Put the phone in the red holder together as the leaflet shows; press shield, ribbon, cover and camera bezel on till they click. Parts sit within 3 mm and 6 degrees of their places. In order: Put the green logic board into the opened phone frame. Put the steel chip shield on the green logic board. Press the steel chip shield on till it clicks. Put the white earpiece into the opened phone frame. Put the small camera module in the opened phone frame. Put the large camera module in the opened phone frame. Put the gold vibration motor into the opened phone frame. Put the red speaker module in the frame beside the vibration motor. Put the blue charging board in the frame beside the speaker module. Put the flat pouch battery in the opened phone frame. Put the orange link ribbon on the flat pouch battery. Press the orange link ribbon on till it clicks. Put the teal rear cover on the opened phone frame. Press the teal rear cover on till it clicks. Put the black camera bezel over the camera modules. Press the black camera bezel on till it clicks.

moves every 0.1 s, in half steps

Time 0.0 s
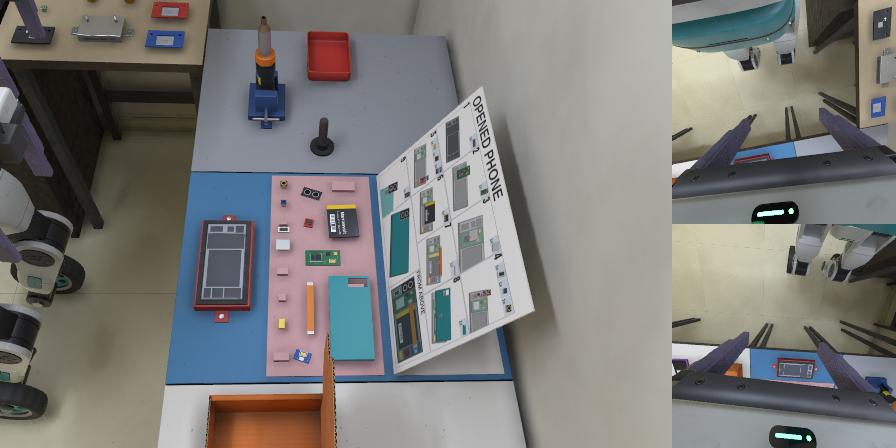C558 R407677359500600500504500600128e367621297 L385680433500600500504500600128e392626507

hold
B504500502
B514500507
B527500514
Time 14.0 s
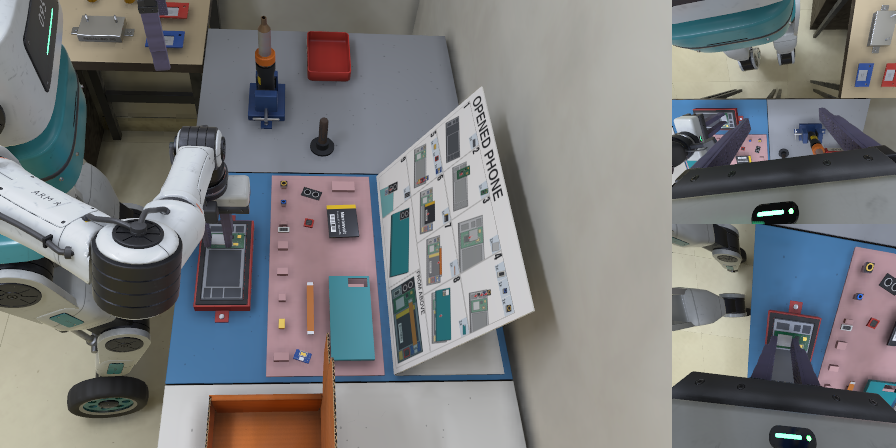C558 R462741388500600500600500503025e458640321 L437680452500600500483500598128e428626525

hold
hold
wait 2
R500492500
R504486501
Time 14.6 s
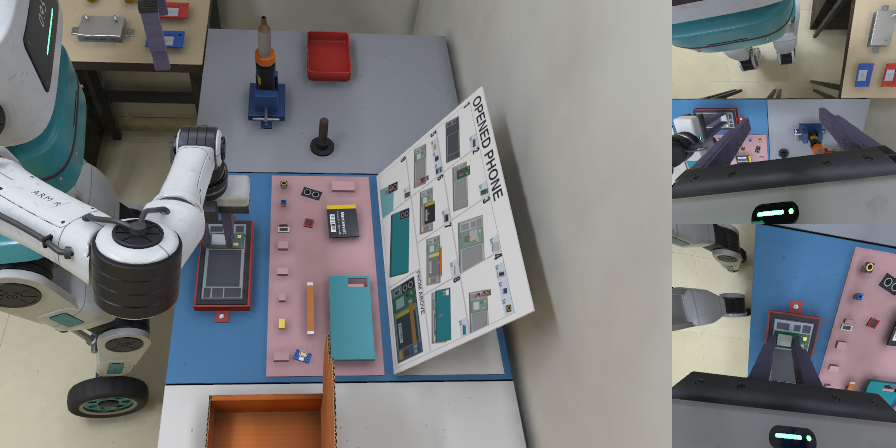C558 R462740388500600500600500503029e458640320 L437680452500600500483500598128e428626525

R522488505
R535496511
R525506509
R508512503
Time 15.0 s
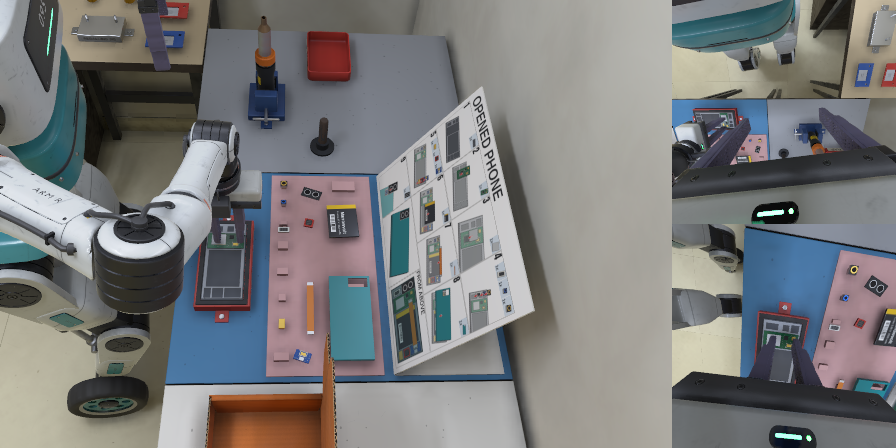C558 R467739390500600500600500503029e459640322 L437680452500600500483500598128e428626525

R500518500
R498522500
R498520500
R498516500
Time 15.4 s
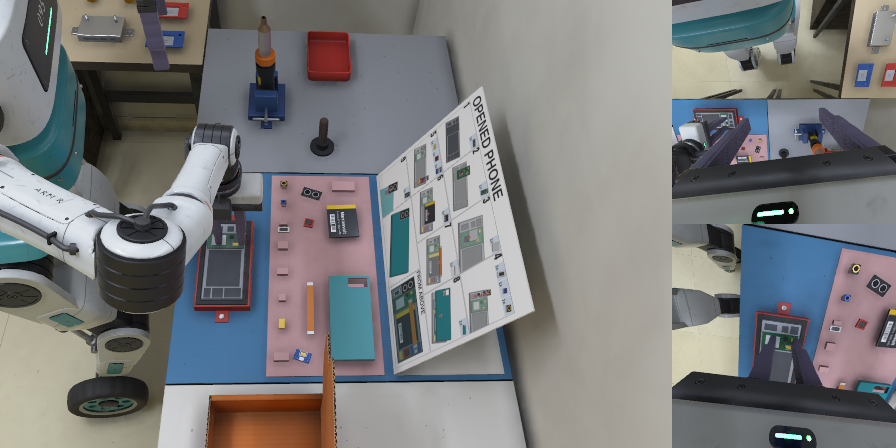C558 R467741390500600500600500503029e459641322 L437680452500600500483500598128e428626525

R498510500
R498502500
hold
R500502500e500494500
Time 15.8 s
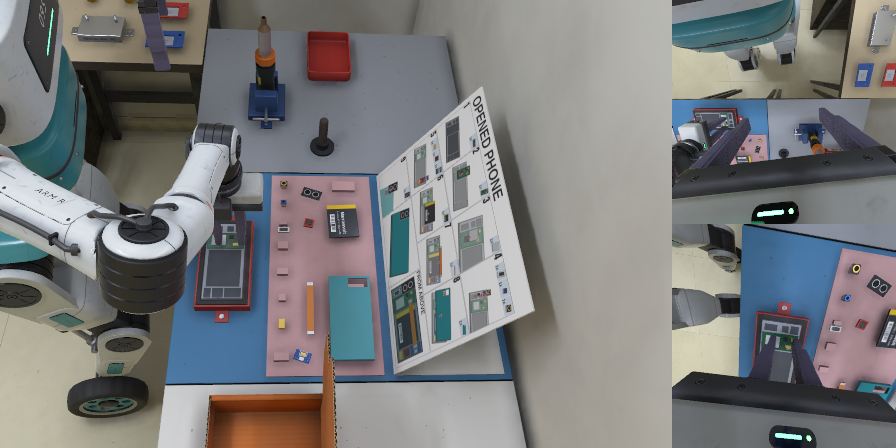C558 R467741390500600500600500503029e459641322 L437680452500600500483500598128e428626525

hold
hold
R500492500
R504482503
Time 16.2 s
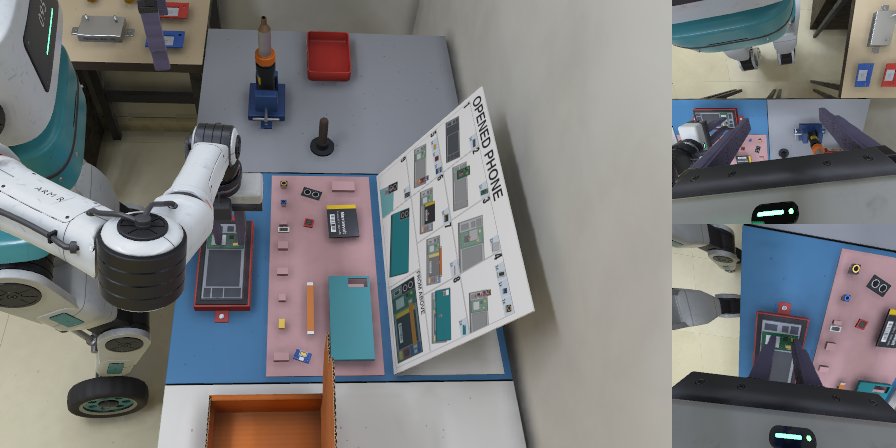C558 R467740390500600500600500503029e459640322 L437680452500600500483500598128e428626525

R530478514
R561480526
R586494540
R597510545
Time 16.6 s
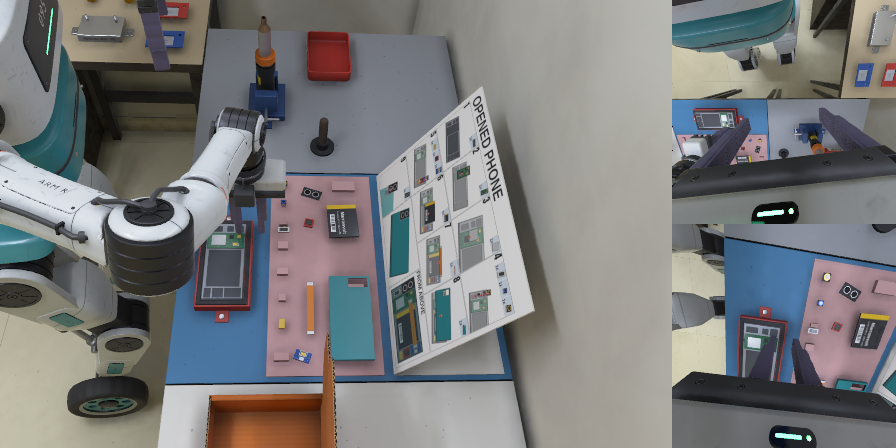C558 R479737395500600500600500503029e462639328 L437680452500600500483500598128e428626525

R578522535e523518554
R549530523e515516538
R523522509
R508508503
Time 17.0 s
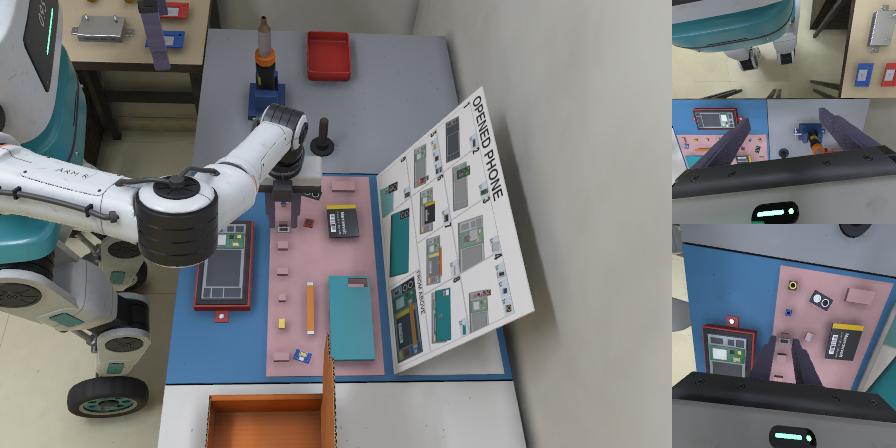C558 R491742400499600500600501503029e465643337 L437680452500600500483500598128e428626525

hold
hold
R500512500500498500500
R500524500500496500500
